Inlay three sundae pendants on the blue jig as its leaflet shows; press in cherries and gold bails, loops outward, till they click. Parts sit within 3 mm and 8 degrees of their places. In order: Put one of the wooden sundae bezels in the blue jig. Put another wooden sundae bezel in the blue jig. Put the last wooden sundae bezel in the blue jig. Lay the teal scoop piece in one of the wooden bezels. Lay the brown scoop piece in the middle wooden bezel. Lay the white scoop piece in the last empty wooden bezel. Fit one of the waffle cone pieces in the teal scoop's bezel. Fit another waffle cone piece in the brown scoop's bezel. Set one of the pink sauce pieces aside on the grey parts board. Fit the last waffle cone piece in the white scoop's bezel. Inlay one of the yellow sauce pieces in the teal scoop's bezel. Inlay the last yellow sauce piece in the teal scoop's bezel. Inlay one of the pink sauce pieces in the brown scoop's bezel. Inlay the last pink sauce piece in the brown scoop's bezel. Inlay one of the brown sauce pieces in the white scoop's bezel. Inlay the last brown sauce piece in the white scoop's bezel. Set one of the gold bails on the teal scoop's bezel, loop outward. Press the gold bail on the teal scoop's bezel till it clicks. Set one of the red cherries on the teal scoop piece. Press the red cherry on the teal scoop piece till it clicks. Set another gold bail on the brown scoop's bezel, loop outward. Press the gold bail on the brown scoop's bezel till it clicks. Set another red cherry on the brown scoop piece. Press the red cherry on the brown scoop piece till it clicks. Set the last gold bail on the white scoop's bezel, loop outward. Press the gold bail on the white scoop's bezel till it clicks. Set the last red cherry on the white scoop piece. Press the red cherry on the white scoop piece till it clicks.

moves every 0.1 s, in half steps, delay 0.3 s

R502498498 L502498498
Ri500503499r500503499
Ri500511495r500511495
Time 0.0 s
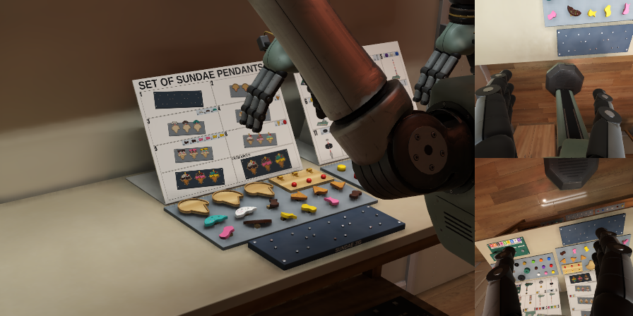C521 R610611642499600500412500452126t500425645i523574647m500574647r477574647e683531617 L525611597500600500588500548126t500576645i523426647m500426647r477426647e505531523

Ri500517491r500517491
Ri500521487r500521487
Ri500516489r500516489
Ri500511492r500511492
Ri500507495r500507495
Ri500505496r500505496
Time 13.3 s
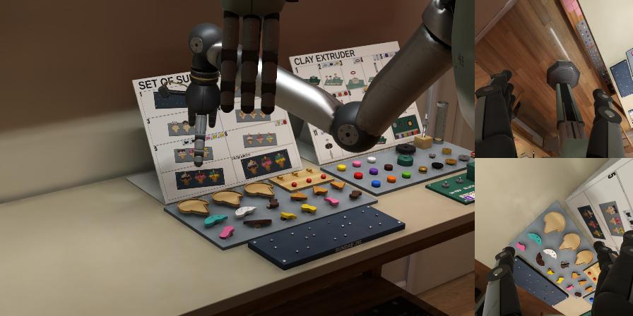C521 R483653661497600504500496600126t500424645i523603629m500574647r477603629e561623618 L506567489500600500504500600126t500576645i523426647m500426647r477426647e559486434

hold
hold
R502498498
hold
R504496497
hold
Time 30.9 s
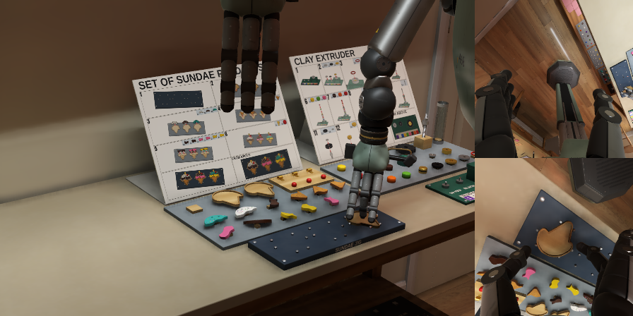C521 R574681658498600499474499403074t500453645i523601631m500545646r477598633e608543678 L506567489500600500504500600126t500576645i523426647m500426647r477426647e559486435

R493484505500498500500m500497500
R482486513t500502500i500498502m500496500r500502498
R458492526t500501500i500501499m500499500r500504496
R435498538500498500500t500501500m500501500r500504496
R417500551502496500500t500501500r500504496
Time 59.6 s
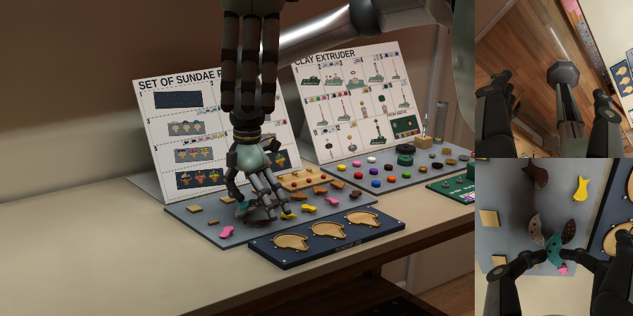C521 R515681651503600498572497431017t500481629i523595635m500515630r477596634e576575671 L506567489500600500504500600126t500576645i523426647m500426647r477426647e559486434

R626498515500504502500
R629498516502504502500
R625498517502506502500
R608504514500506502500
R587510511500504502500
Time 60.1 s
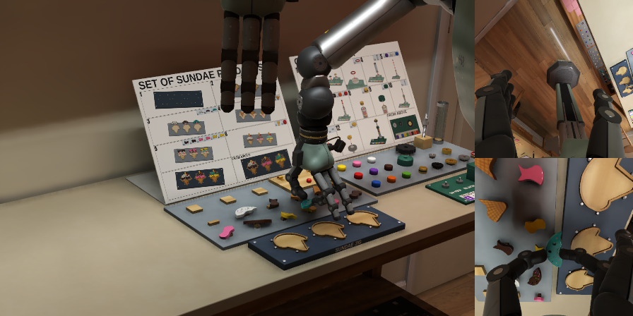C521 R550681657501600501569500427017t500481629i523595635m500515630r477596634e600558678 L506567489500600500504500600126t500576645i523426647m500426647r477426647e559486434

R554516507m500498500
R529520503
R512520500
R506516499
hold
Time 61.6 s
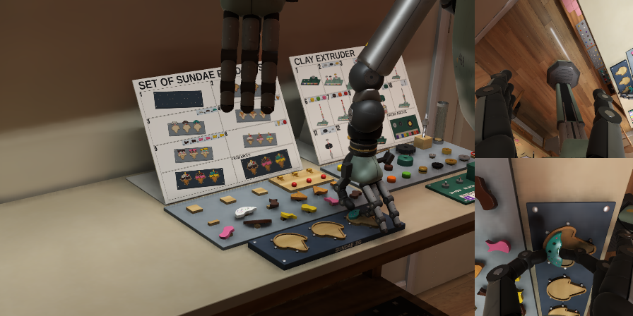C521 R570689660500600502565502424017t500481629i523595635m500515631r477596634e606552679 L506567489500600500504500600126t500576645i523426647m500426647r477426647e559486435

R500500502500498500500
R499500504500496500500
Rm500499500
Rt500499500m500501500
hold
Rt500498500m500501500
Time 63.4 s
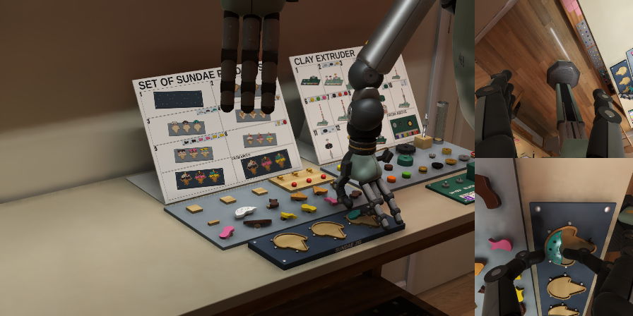C521 R570687661500600502566502425025t500478629i523601630m500521631r477602629e606550679 L506567489500600500504500600126t500576645i523426647m500426647r477426647e559486435

R466474490495506497500
R436484483491512495500
R405494476486516492500
R386498473484520491500
R379500470482522491500
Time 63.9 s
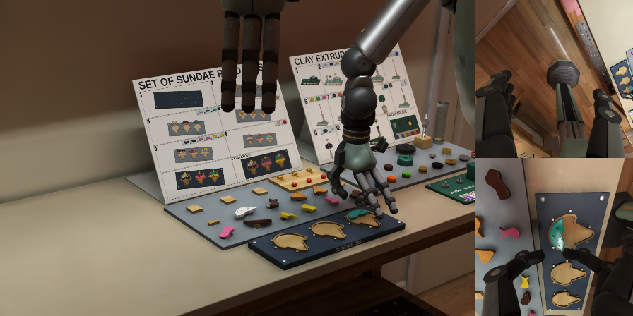C521 R562681659502600498563498422026t500477629i523602629m500521631r477602630e605551679 L506567489500600500504500600126t500576645i523426647m500426647r477426647e559486435

R377498468482522491500e414572482
R383498469483520493500
R392498474485518496500
R423506479489514496500
R451510484491508497500
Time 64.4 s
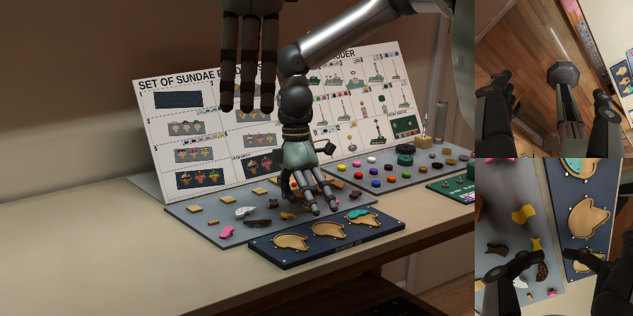C521 R530681650508598480546479414026t500477629i523602629m500521631r477602630e585570675 L505567489500600500504500600126t500576645i523426647m500426647r477426647e559486435

R476512492496504501500
R493510497
hold
hold
hold
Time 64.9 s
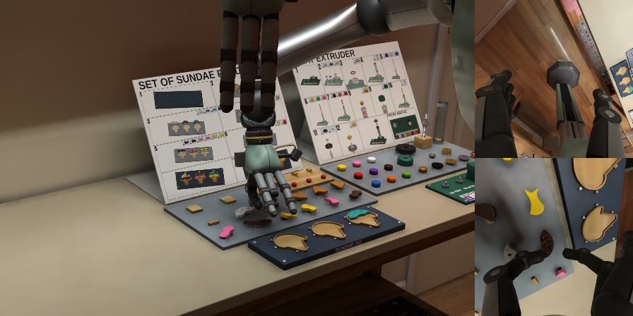C521 R517684647508596473538472412026t500477629i523602629m500521631r477602630e575577670 L506567489500600500504500600126t500576645i523426647m500426647r477426647e559486434

R500514500
R498528502500502500500
R498526502
R500518500
R502510498
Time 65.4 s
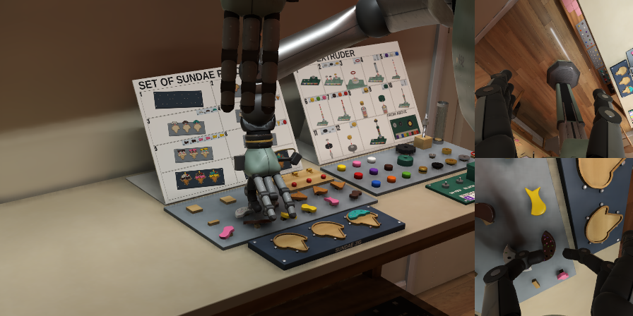C521 R517686647508596473538472412026t500477629i523602629m500521631r477602630e575578670 L506567489500600500504500600126t500576645i523426647m500426647r477426647e559486434

R504504497
hold
R502498500
hold
Rt500504500i500501500m500496499
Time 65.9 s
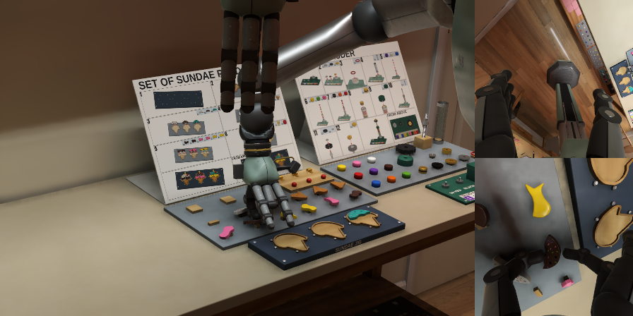C521 R517690647508596473538472412026t500477629i523602629m500521631r477602630e573580668 L506567489500600500504500600126t500576645i523426647m500426647r477426647e559486434

R502498498t500505500m500495499
Rm500495500
Rt500504500m500495500
Rt500499500m500499500
Ri500498502m500499499r500499501
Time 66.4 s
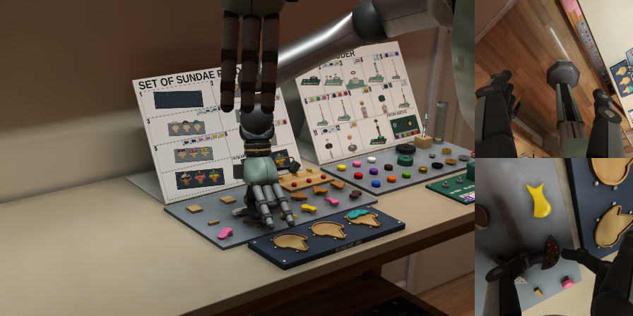C521 R517690647508596473538472412019t500480629i523603629m500517630r477602630e573580668 L506567489500600500504500600126t500576645i523426647m500426647r477426647e559486434

Ri500497502r500498502
Rt500501499i500497502m500498499r500497502
Ri500498502
Ri500497503r500499501
Rr500497502
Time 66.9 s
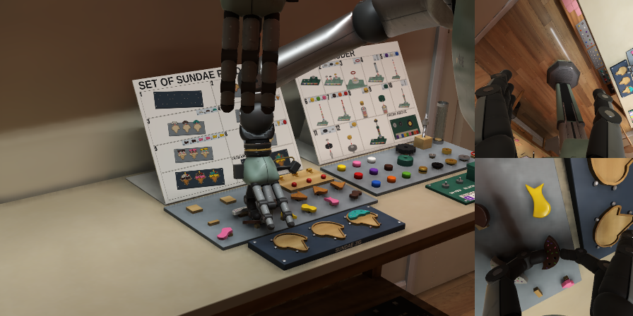C521 R517690647508596473538472412018t500480629i523599632m500516630r477600631e573580668 L506567489500600500504500600126t500576645i523426647m500426647r477426647e559486434

R502496498i500499501
R502490498i500501499
R502482500
R502478500
R502474498
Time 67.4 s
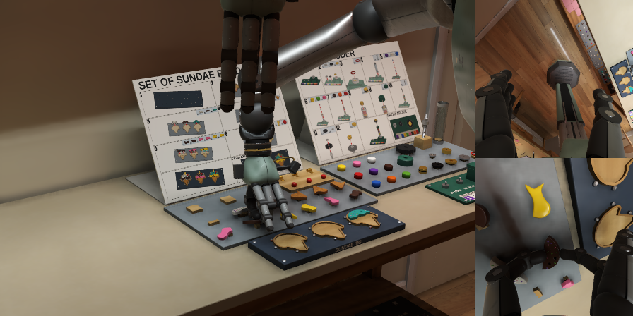C521 R517690647508596473538472412018t500480629i523598633m500516630r477596634e573580669 L506567489500600500504500600126t500576645i523426647m500426647r477426647e559486434

R501474496
R502480498
hold
hold
hold
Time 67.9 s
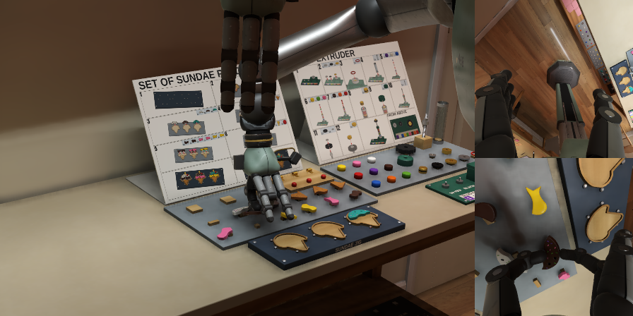C521 R517684647508596473538472412018t500480629i523596635m500516630r477596634e575577670 L506567489500600500504500600126t500576645i523426647m500426647r477426647e559486434

R502490498
R502484498
R506484499502508500500
R511486496502520500500
R520492497504538499500
R528496495506556499500
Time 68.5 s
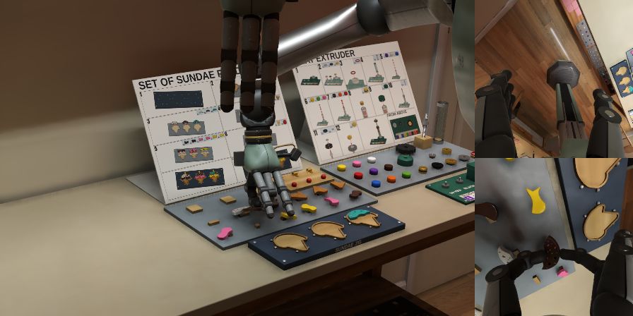C521 R517682647508596473538472412018t500480629i523596635m500516630r477596634e575577670 L506567489500600500504500600126t500576645i523426647m500426647r477426647e559486434

R535498494506574499500
R539498493506584497500
R541496491505588495500
R541496491505592495500
R539498491505592493500
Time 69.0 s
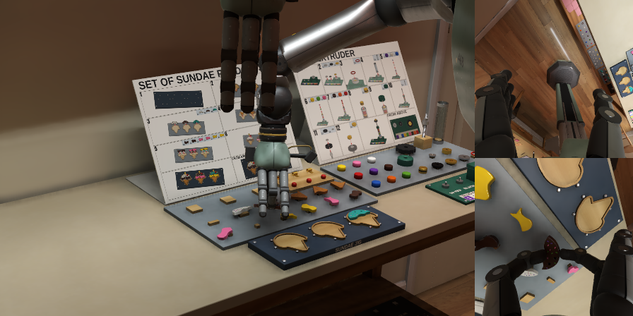C521 R523681647496597477490477403018t500480629i523596635m500516630r477596634e589570676 L506567489500600500504500600126t500576645i523426647m500426647r477426647e559486434

R539498493505590493500
R539498493503590491500
R539498493501590492500
R539498493501590492500
R539498493499590492500
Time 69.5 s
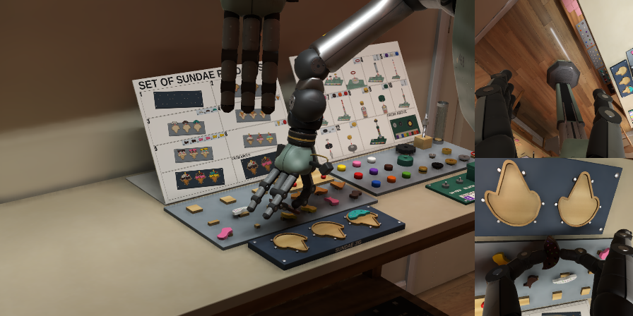C521 R533681645487599490419483444018t500480629i523596635m500516630r477596634e597563678 L506567489500600500504500600126t500576645i523426647m500426647r477426647e559486435

R539498493497592492500
R535498494497588492500
R532506495497574494500
R526514496497558496500
R517520495497538496500
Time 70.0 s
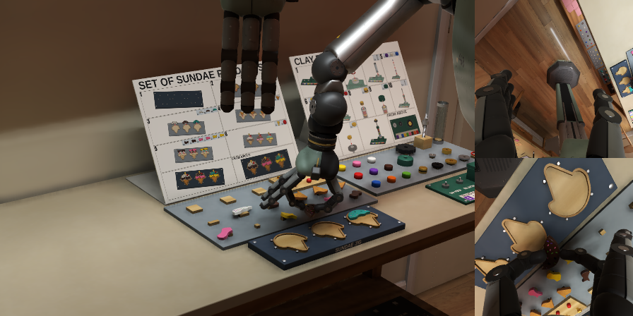C521 R543681644489599499404490524018t500480629i523596635m500516630r477596634e599560678 L506567489500600500504500600126t500576645i523426647m500426647r477426647e559486435

R510524496498520498500
R504520499500508500500
R502514500
R502506498
hold
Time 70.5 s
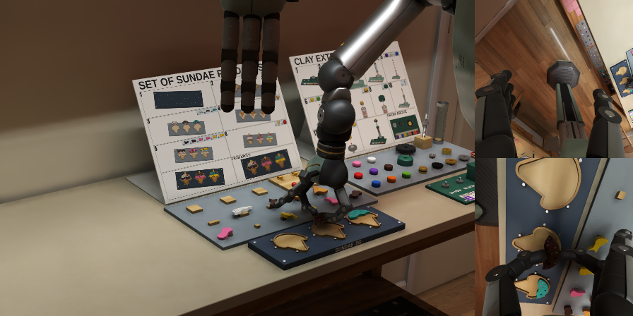C521 R548686644492600500420494560018t500480629i523596635m500516630r477596634e598563678 L506567489500600500504500600126t500576645i523426647m500426647r477426647e559486435

hold
R502502498495500495500
R500504498490500490500
R500504498493500493500
R502504498
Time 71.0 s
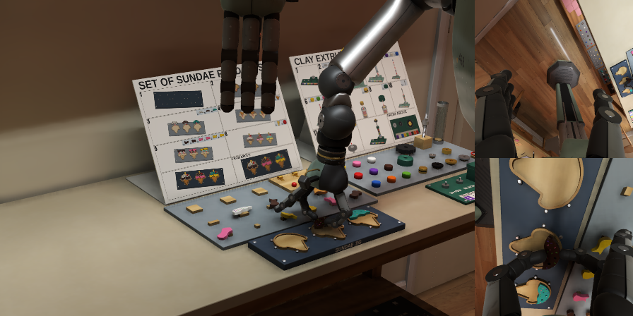C521 R548688644492600500421493560018t500480629i523596635m500516630r477596634e598564678 L506567489500600500504500600126t500576645i523426647m500426647r477426647e559486435

R504504497
R502502500
hold
hold
R502500498
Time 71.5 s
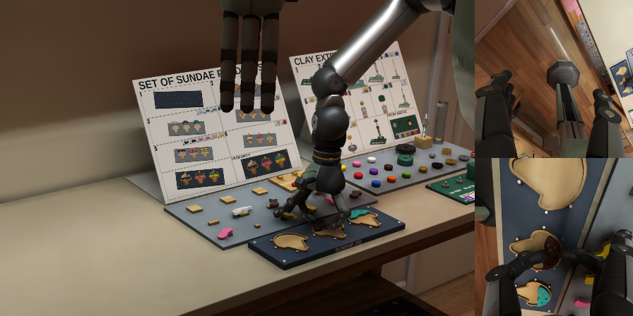C521 R548689644497600496420500561018t500480628i523596635m500516630r477596634e597566677 L506567489500600500504500600126t500576645i523426647m500426647r477426647e559486435

hold
hold
R504500497500498500500
R504500497500496500500t500501500i500502499
Ri500501499m500499500
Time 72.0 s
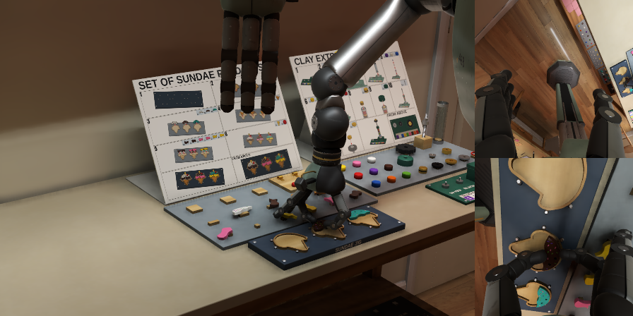C521 R548689644497600496420500561018t500480628i523596635m500516630r477596634e597566677 L506567489500600500504500600126t500576645i523426647m500426647r477426647e559486435

Rt500499500i500499500m500501500
Ri500499500
Rt500498500i500498502m500501500
Rt500498500i500498502m500502500
Rt500496500m500504500
